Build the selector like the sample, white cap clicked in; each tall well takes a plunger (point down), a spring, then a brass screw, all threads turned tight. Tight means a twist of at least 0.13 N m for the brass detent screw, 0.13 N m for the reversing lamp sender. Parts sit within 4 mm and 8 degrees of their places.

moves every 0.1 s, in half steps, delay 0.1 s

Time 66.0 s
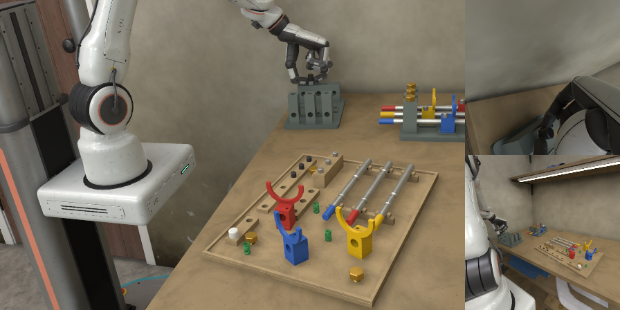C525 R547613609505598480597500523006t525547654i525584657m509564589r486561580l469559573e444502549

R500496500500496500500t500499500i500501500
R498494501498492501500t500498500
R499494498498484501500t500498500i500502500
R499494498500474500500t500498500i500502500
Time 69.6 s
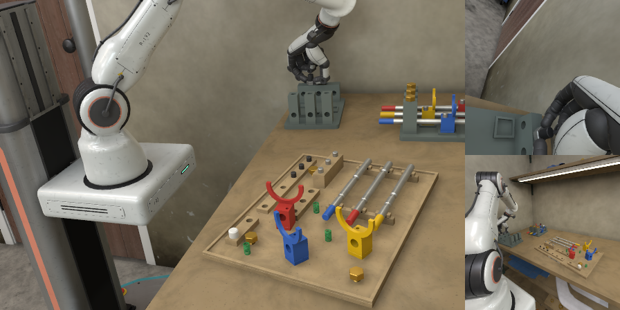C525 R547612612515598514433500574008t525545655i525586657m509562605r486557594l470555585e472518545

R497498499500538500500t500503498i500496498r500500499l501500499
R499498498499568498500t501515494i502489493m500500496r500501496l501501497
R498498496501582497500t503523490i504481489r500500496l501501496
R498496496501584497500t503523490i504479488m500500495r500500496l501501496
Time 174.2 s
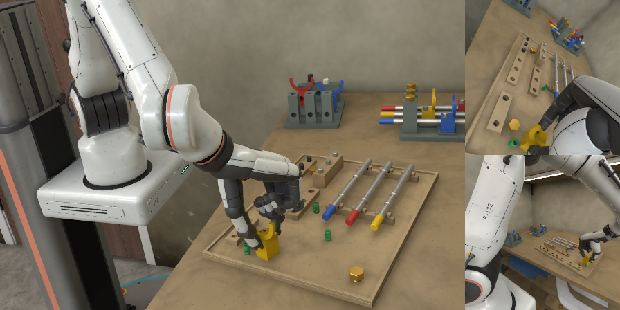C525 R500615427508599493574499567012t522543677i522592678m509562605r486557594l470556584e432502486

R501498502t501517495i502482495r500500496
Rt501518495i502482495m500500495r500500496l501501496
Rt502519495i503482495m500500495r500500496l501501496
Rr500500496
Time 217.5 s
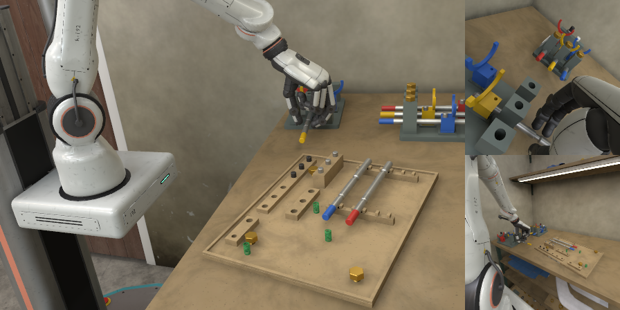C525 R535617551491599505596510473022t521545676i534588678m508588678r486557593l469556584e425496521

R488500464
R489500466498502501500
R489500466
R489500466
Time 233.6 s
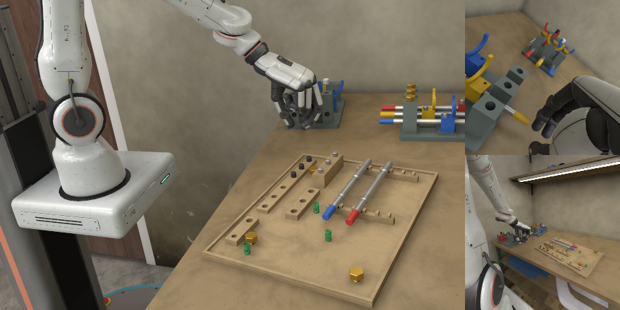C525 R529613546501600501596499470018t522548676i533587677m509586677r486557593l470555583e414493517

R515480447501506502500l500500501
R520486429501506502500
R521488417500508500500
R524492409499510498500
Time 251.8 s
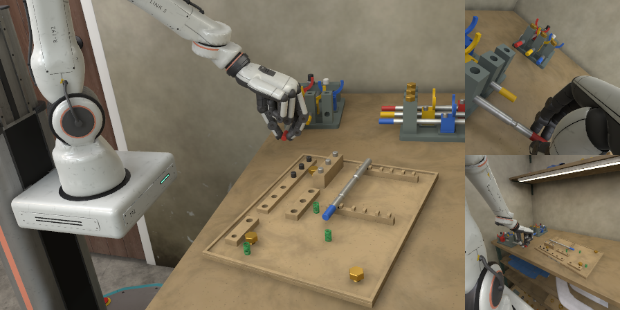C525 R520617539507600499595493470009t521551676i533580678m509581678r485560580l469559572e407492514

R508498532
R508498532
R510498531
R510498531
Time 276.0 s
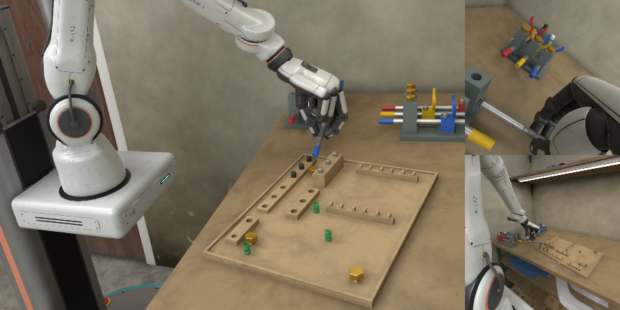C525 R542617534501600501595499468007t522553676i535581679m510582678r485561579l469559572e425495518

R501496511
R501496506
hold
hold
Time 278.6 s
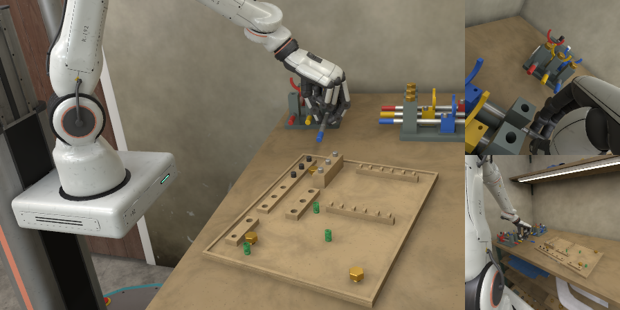C525 R547617553501600502595500467007t522553676i535581679m511582677r485561579l469559572e432498524

Ri500501500m500501500
Rt500499500i500502500m501502500
Ri500502500m500502500
Rt500499500i500503500m500503500
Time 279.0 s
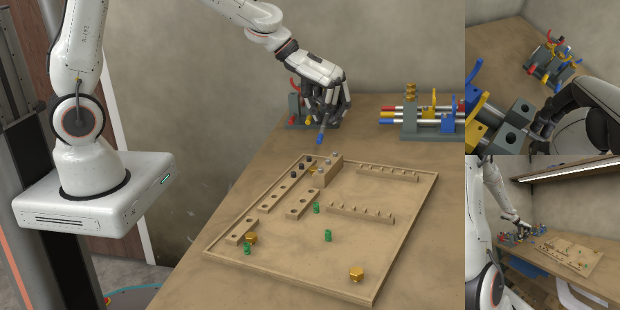C525 R547617553501600502595500467012t522550677i535583679m511584678r485561579l469559572e432498524

Rt500495500i500505500m499505500r500498505l501498504
Ri499504499m499503500l500498504
Rt500497500i499502499m499501500r500497510l501497508
Rm499499500r500499506l500499505
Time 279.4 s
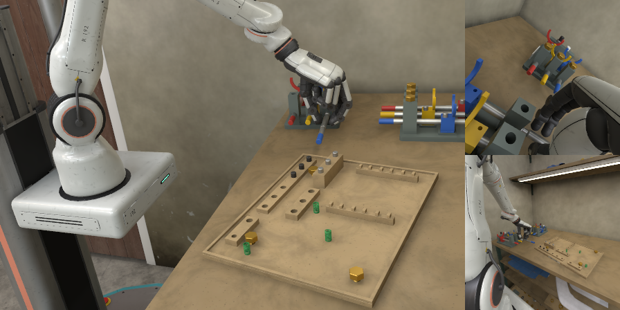C525 R547617553501600502595500467021t522546677i534588678m510588678r485559584l469557576e432498524

Rr500500505l501500504
Rr500500503l501500502
Rr500500503l501500502
Rr500500503l500500502
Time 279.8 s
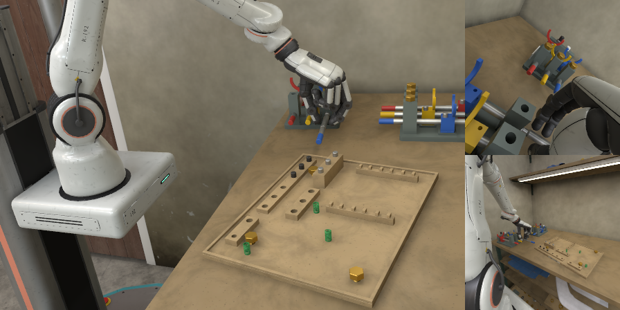C525 R547617553501600502595500467021t522545677i534588678m509587678r486558591l469556582e432498524

Rr500499502l500500502
R495494489
R491486476500498500500r500499501l501499501
R487480462502498499500l501499501
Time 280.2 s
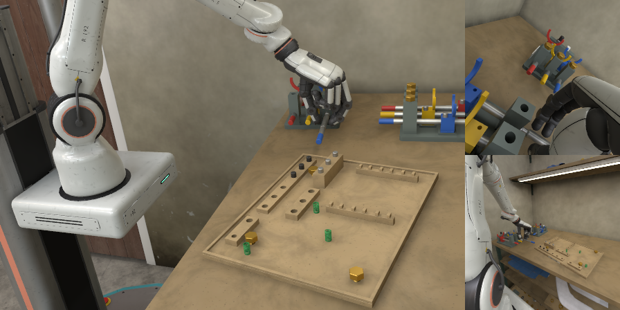C525 R547616551501600502595500468021t522545677i534588678m509587678r486557593l469556584e430498523

R484478450502498499500
R481480440i500499500
R479480435502498499500
R481482434
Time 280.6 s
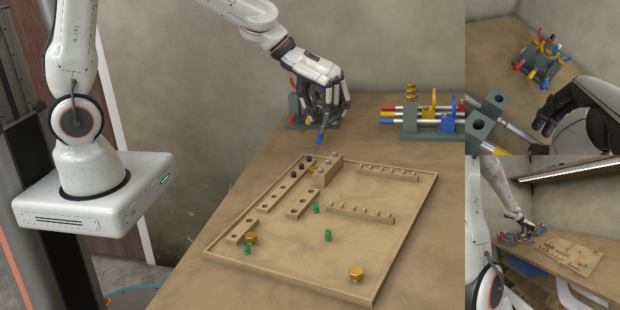C525 R544612540501600503595500469020t522545677i534587678m509587678r486557594l470555585e423495518

R481486440500498500500
R486498456500498500500
R490510474
R494512487
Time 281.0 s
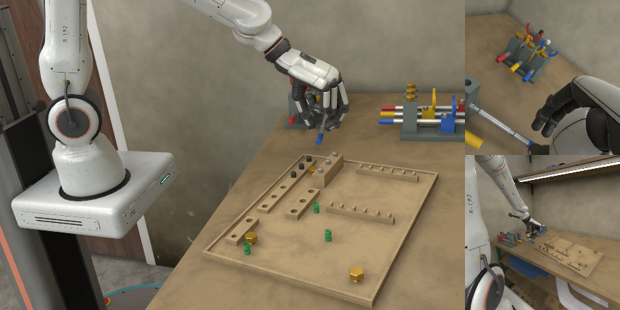C525 R540611528502600504596499471020t522545677i534587678m509587678r486557594l470555585e419494515

hold
hold
hold
R497512499
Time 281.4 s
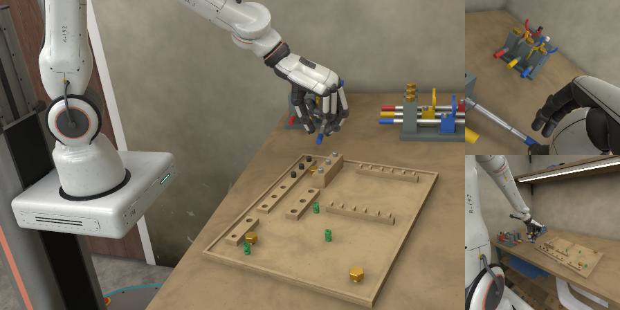C525 R540612528502600504596500471020t522545677i534587678m509587678r486557594l470555585e419494515

R497526499
R495530498500502500500
R495524498
R497512499
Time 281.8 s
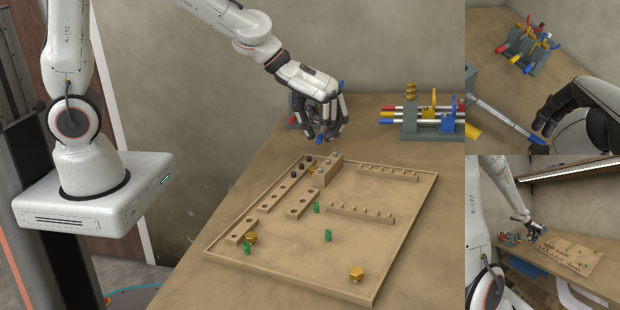C525 R540618527501600504595500470020t522545677i534587678m509587678r486557594l470555585e422495516

hold
hold
R497498499t500503500i500498500m500497500
Rt500505500i500496500m500495500
Ri500495500m500495500
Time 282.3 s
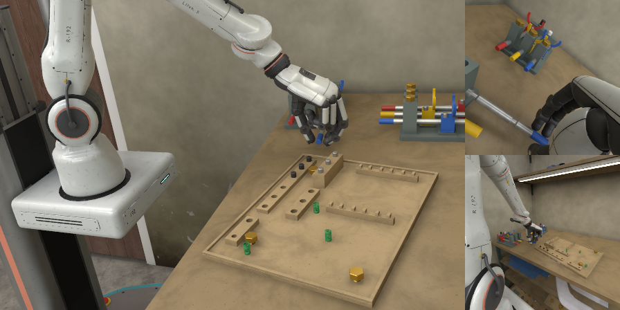C525 R540619527502600504595500470017t522547677i534586678m509586678r486557594l470555585e422495516

Rt500505500i500495500m500495500
Rt500501500i500495500m500499500
Rt500504499i499499499m500499499r500500499
Rt500510497i499497498m500497498r500501496l500501497
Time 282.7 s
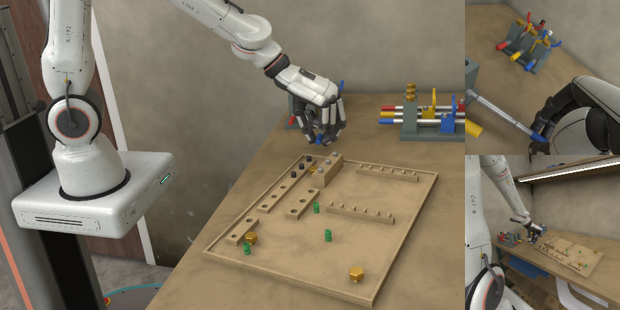C525 R540619528502600504595499470011t522549677i534581679m509582678r486557594l470555585e422495516

Rt501515495i498495498m499494497r500500496l501501496
Ri499494498r500500496
Rt501514496i499493498m499493497r500500496l501501496
Rr500500496
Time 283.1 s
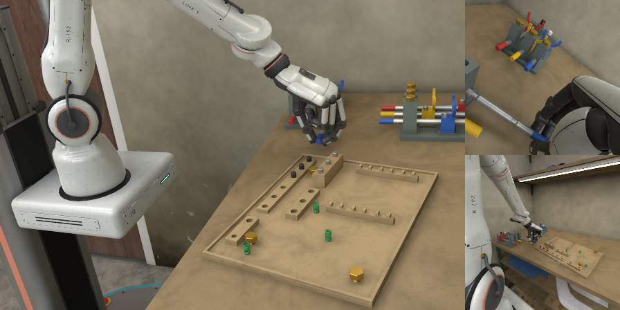C525 R540619528502600504595500470009t521552676i533582678m509582678r486557589l470556581e422495516

Rr500501496l501501497
Rr500501496l500501497
hold
Rr500501496l500501497
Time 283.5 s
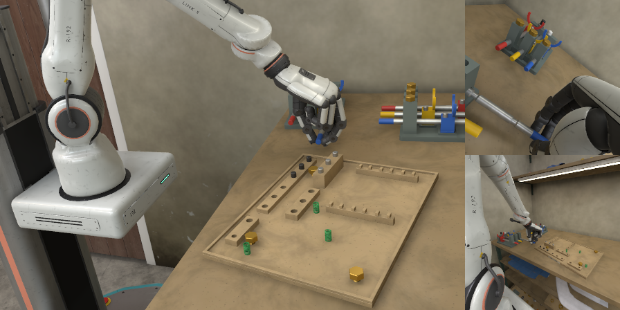C525 R540619528502600504595500470009t521552676i534582678m509582678r486558584l470558576e422495516

hold
Rr500501497l500501497
hold
Rr499502498
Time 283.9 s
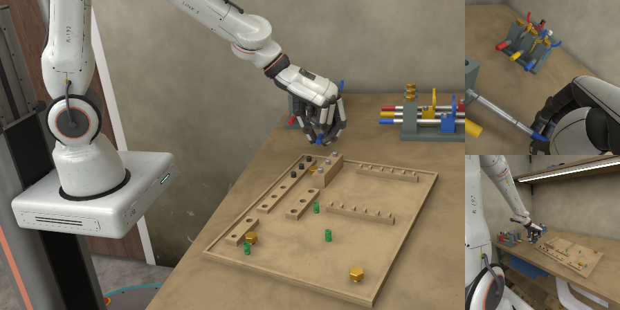C525 R540619527502600504595499470009t521552676i534582678m509582678r486559580l469559572e422495516

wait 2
R500492500
R503486503496500502500
R507488510495498503500
R507494521
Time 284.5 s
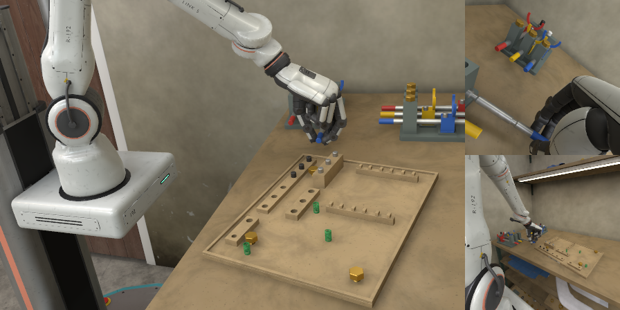C525 R540617528501600502595500470009t521552676i534582678m509582678r486560580l469559572e423495516

R507496525
R508496527
R506498528
R504498522
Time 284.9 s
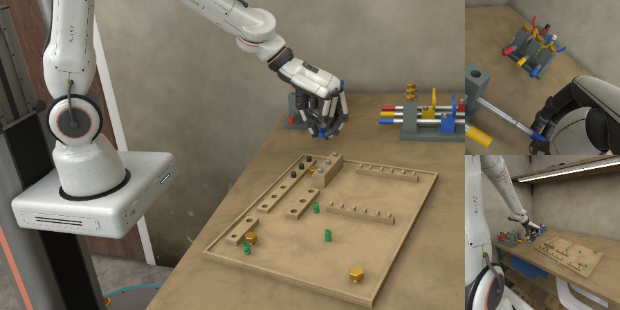C525 R542617534500600501596500471009t521552676i534582678m509582678r486560580l469559572e425496518

R502496514
hold
hold
hold
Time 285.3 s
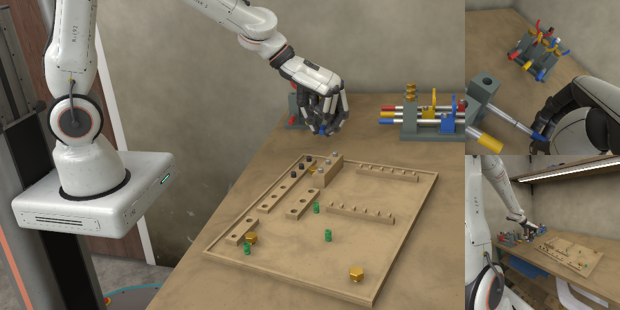C525 R543617537500600501596500471009t521552676i534582678m509582678r486560580l469559572e426496518

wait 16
Ri498492497r500501499
hold
hold
hold
hold
hold
hold
hold
hold
hold
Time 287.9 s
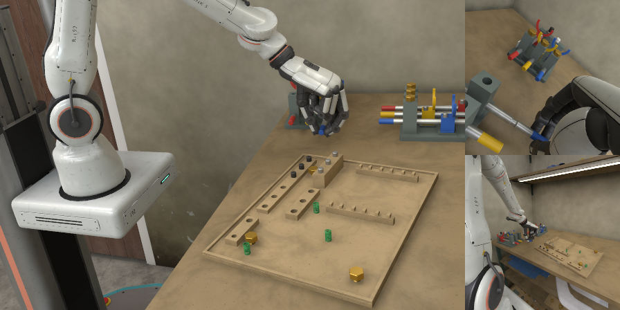C525 R543617537500600501596500471009t521551676i533581678m509582678r486561579l469559572e426496518

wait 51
Ri499493498m500494498
hold
hold
R502498508
R505498520499500498500
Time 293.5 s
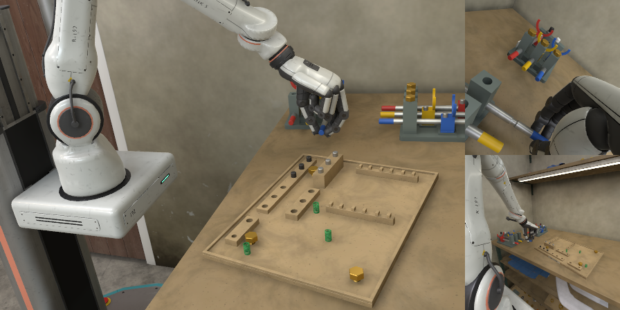C525 R543617537500600501596500471009t521552676i533582678m509582678r486561579l469559572e426496519

R507498530
R509496533
R509496533
R508498532
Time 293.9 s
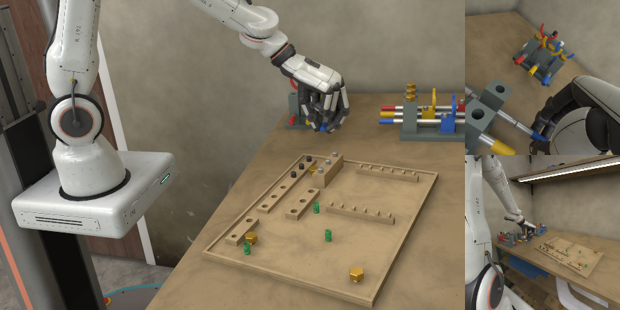C525 R545617544501600501596499471009t521552676i533582678m509582678r486561579l469559572e429497521

R508498532
R509498533
R507498530
R505496524
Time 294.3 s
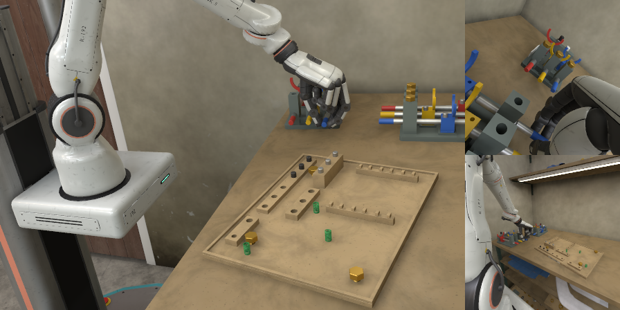C525 R547617551501600500596499470009t521552676i533582678m509582678r486561579l469559572e432498524

R503496516
R500498504502500499500
hold
hold
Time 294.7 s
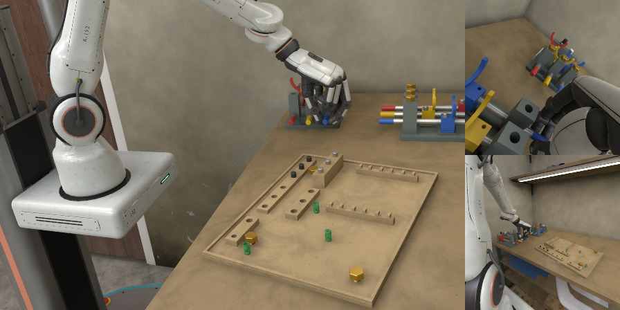C525 R548617554501600501596499471009t521552676i533582678m509582678r486561579l469559572e432499525

hold
hold
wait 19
Rt503514495
hold
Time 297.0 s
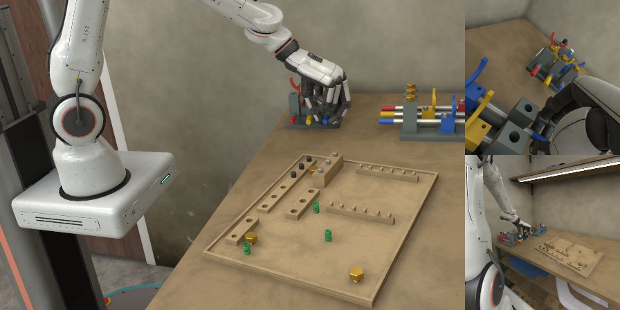C525 R548617554501600501596499471009t521552676i533582678m509582678r486561579l469559572e432499525

hold
hold
hold
hold
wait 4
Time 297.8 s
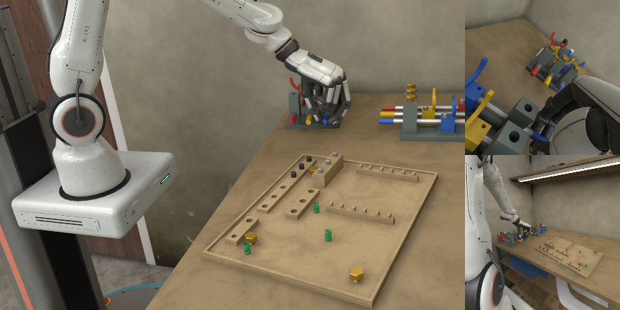C525 R548617554501600501596499471009t522552676i533582678m509582678r486561579l469559572e432499525

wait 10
Rt502513496i499492497m499493497
hold
hold
hold
hold
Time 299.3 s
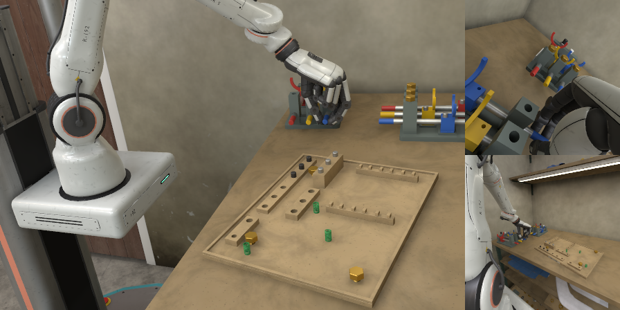C525 R548617554501600501596499471009t521552676i534581678m508582678r486561579l469559572e432499525

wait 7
Rt501510497i499494498m500495498
Rt500503499i500498499m500498499
Rt500499500i500501500m500501500
Rt500499500i500501500
Rt500499500i500502500m500502500
Rt500498500i500502500m500503500
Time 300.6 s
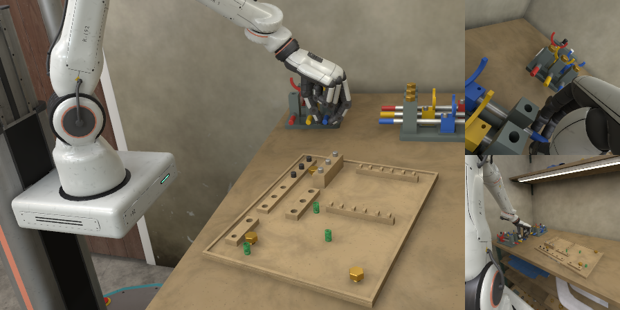C525 R548617554501600501596499471013t521549676i534583678m508584678r486561579l469559572e432499525

Rt500498500i500503500
Rm500502500r500500501l500500501
Rt500499500r500496504l500499502
Rr500497509l501497508
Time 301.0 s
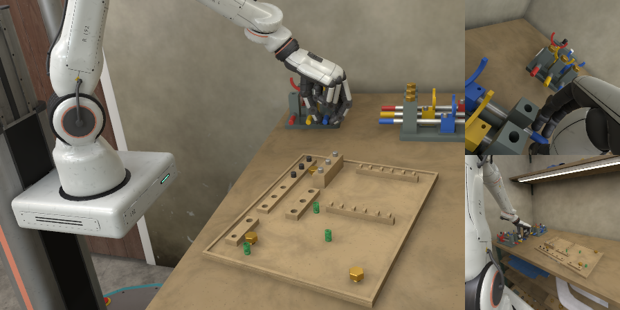C525 R548617554501600501596499471017t521548676i534586678m508586678r486559581l468559573e432499525

Rt500499500r500499506l501498505
Rr500500504l502497505
Rr500500503l501498504
R499496498
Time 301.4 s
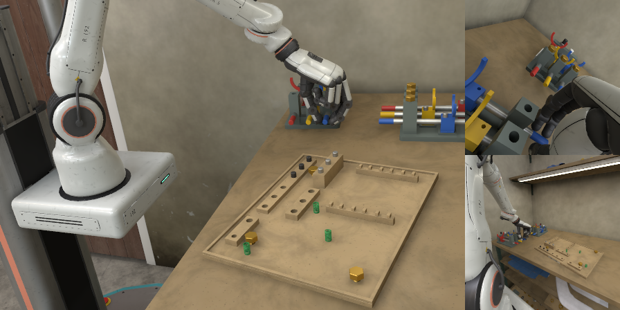C525 R548617554501600501596499471018t521547676i534586678m509586678r486557588l470555580e432499525

R499488498r500500503
R499478498r500500503l500500502
R497468495r500500503l500501502
R497464488500498500500r500500503
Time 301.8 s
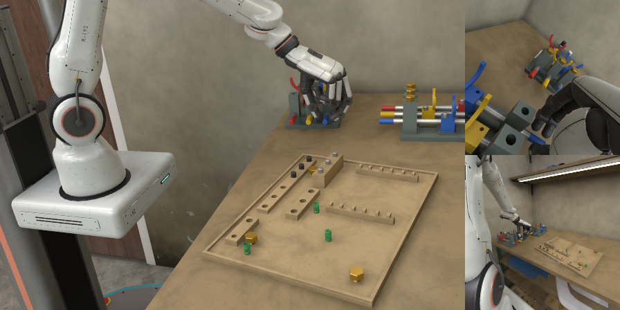C525 R548613553501600501596499471018t521547676i534586678m509586678r486557592l470555583e430498524

R496470467500494500500l501501501
R494482443500490500500
R492492426500488500500
R493496417500488500500
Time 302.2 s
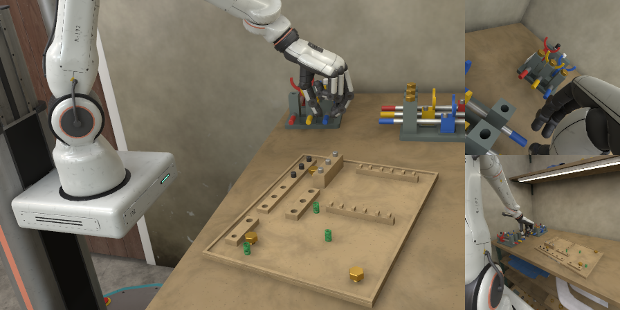C525 R547609543501600501597499477018t521547676i534586678m509586678r486557594l470556584e425496519

R493500422500488500500
R493500428500490500500
R494500439500492500500
R493500452498494501500
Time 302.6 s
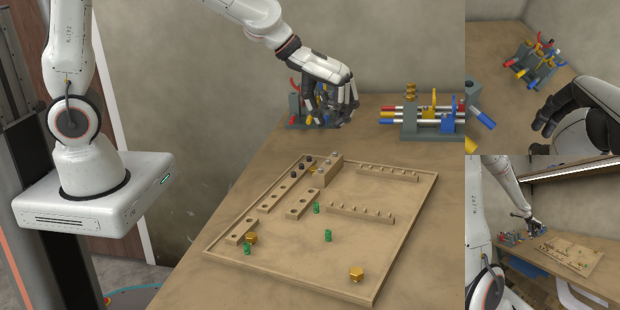C525 R546609527501600501599499485018t521547676i534586678m509586678r486557594l470556584e422495515

R496498473498496501500
hold
hold
hold
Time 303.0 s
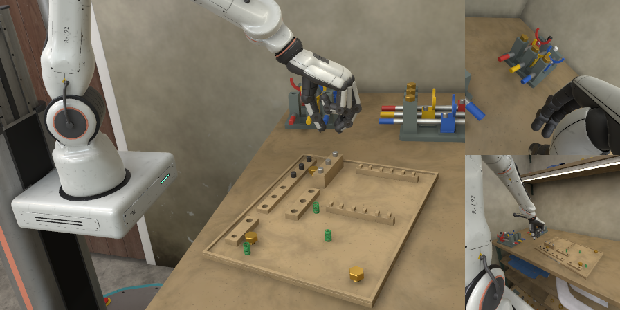C525 R546609524500600501599500487018t521547676i534586678m509586678r486557594l470556584e422495514

Rt501498501i500504501m500500499
Rt500485503i499519504m499490492
Rt499464504i496539504m499474465
Rt500453500i492548499m500478445
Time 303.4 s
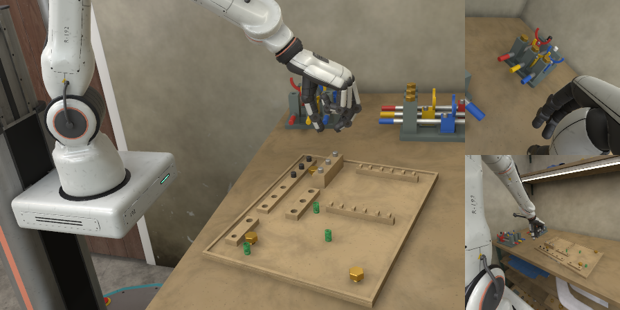C525 R546609524500600500599500487038t521530680i533607682m507572665r486557594l470556584e422495514

Rt501454495i494541494m501490445
Ri492523494m501499469
Rm501499488
Rm501500493
